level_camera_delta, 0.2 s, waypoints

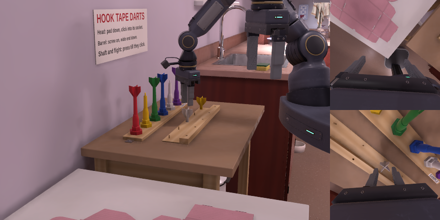R 81 342 1409, 0 100 0, -42 0 91, 38. L 207 127 814, 0 100 0, -18 0 98, 110. Camera 1266, 0 26 97, 100 0 0

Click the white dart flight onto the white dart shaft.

R500509500500501500500 L501500500
